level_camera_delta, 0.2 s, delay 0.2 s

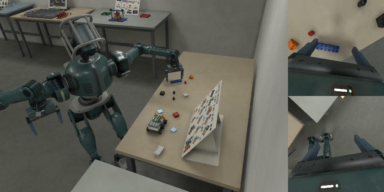R -496 690 782, 0 100 0, -81 0 -58, 110. L 173 940 1548, 0 100 0, -98 0 -20, 110. Base. Camera 996, -4 58 82, 100 7 0

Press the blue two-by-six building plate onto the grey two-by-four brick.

R500500500 L517521545501499500500 B500500500
